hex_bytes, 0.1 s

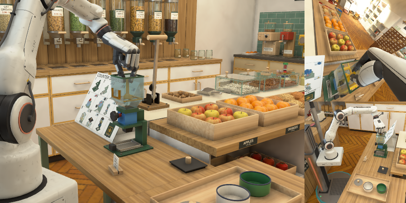R -99 208 1318, 4 100 -1, 98 -4 -18, 0, tips 21 51 177, 23 79 179, 9 64 89, -14 61 79, -31 59 72. Base. Camera 515, 0 23 97, 100 -1 0

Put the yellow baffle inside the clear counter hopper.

7FD8007F7800800800FFF7EA7358377DF8C7844800800800800800800800800800800800800
